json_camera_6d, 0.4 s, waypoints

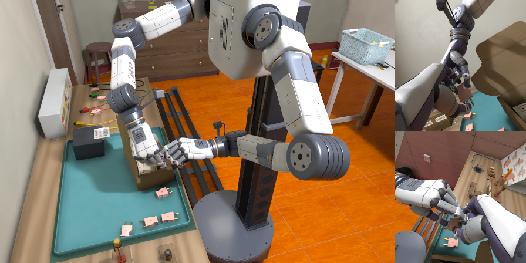R -106 90 903, 37 63 69, 22 66 -72, 7, tips 15 31 123, 16 62 125, 6 45 63, -10 42 56, -22 41 51. L -90 94 910, -75 59 29, 61 47 64, 35, tips 15 -12 124, 15 -79 125, 6 -44 72, -10 -40 62, -21 -39 57. Base. Camera 792, 1 -81 -59
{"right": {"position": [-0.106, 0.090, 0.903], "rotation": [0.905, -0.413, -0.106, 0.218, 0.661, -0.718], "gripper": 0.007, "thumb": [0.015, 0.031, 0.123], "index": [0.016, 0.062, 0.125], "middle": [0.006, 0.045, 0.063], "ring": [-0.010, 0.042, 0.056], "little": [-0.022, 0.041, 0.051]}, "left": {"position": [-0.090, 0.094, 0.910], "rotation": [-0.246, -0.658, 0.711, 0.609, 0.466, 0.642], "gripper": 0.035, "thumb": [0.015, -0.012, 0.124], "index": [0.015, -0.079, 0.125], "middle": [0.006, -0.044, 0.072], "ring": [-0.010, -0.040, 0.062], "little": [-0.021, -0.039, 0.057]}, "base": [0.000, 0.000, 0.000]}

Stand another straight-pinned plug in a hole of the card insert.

{"right": {"position": [-0.110, 0.068, 0.935], "rotation": [0.940, -0.340, -0.036, 0.210, 0.658, -0.723], "gripper": 0.000, "thumb": [0.017, 0.045, 0.119], "index": [0.018, 0.046, 0.120], "middle": [0.006, 0.045, 0.062], "ring": [-0.010, 0.043, 0.056], "little": [-0.021, 0.041, 0.051]}, "left": {"position": [-0.063, 0.081, 0.899], "rotation": [-0.265, -0.644, 0.718, 0.668, 0.415, 0.618], "gripper": 0.012, "thumb": [0.015, -0.024, 0.123], "index": [0.016, -0.070, 0.124], "middle": [0.006, -0.044, 0.071], "ring": [-0.010, -0.040, 0.063], "little": [-0.021, -0.039, 0.057]}, "base": [0.000, 0.000, 0.000]}
